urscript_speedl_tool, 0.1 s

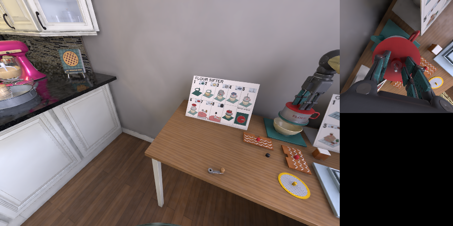R 727 365 590, 0 100 0, -9 0 -100, 40. Base. Camera 1397, 0 58 81, 100 0 0

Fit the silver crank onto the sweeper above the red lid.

speedl(in_tool([-0.001, 0.000, -0.111, 0.00, 0.00, 0.00]), a=5)
rq_move(164)
set_base([0.000, 0.000, 0.00])
